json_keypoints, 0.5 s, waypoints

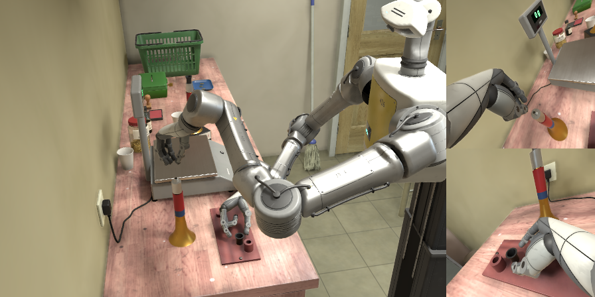R 537 46 36, -16 78 -60, 98 21 1, 24, tips 14 23 134, 16 78 135, 7 47 80, -11 43 71. L 716 31 305, 7 -3 -100, -89 46 -7, 4, tips 17 -41 134, 24 -61 135, 6 -61 135, -11 -62 132. Base. Camera 526 1115 941, 4 -87 -49, -100 -2 -4
{"right": {"points": [556.6, -48.0, 108.4, 515.6, 41.3, 36.2, 558.3, 50.5, 36.5], "thumb": [14.0, 22.5, 134.0], "index": [16.3, 77.8, 135.5], "middle": [7.0, 47.0, 79.7], "ring": [-10.7, 43.3, 71.3]}, "left": {"points": [708.2, 34.2, 424.4, 705.6, 36.2, 303.9, 726.5, 25.4, 305.6], "thumb": [17.1, -41.3, 133.8], "index": [24.4, -61.3, 135.0], "middle": [6.2, -60.9, 134.9], "ring": [-10.8, -62.1, 131.6]}, "base": [0.0, 0.0, 0.000]}

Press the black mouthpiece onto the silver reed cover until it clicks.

{"right": {"points": [552.5, -33.5, 97.1, 512.0, 56.0, 24.9, 554.1, 64.9, 25.1], "thumb": [14.0, 22.8, 134.0], "index": [16.3, 77.6, 135.5], "middle": [6.9, 47.1, 79.7], "ring": [-10.7, 43.3, 71.1]}, "left": {"points": [708.1, 34.4, 424.5, 704.8, 36.8, 303.9, 727.0, 25.3, 305.7], "thumb": [16.5, -39.5, 134.3], "index": [24.7, -61.3, 135.3], "middle": [6.5, -61.0, 135.0], "ring": [-10.9, -62.0, 131.6]}, "base": [0.0, 0.1, 0.000]}
